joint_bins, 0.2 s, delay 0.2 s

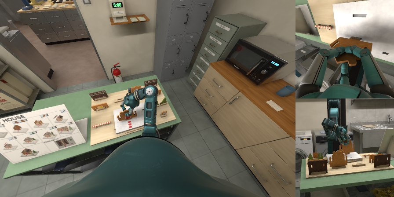R joints 4 20 112 72 -109 149, 421 135 146, -20 43 -88, -28 -88 -37, 4, tips 0 -8 152, 7 4 151, -13 7 153. Torso joints 665. Base. Camera 103 -1 730, 59 -1 -81, -2 -100 0

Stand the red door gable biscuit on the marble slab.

128 128 126 127 129 126 0 128 128 128 129 129 128 128 128 128 128 128 128 128
